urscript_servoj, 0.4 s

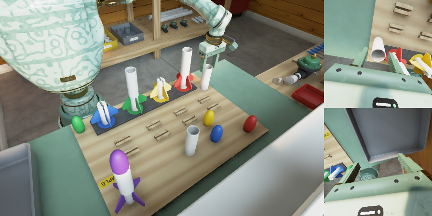R joints 115 51 -101 106 -114 108 -161, 478 -254 249, 0 0 -100, 0 -100 0, 110. L joints 126 101 -125 102 115 -102 42, 333 570 130, -1 0 -100, 14 -99 0, 57. Torso joints 306. Base. Camera 910 68 620, -63 30 -71, 43 90 1
servoj([2.0012, 0.8970, -1.7705, 1.8481, -1.9953, 1.8788, -2.8113]) # right
rq_move(0) # right
servoj([2.2059, 1.7676, -2.1789, 1.7725, 2.0092, -1.7758, 0.7354]) # left
rq_move(122) # left
set_torso([0.306])
set_base([0.000, 0.000, 0.0000])

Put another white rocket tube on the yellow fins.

servoj([2.0039, 0.8975, -1.7701, 1.8487, -1.9949, 1.8811, -2.8121]) # right
servoj([2.0464, 1.7334, -2.1472, 1.7521, 1.9483, -1.5954, 0.6636]) # left
set_base([0.000, 0.000, -0.0001])
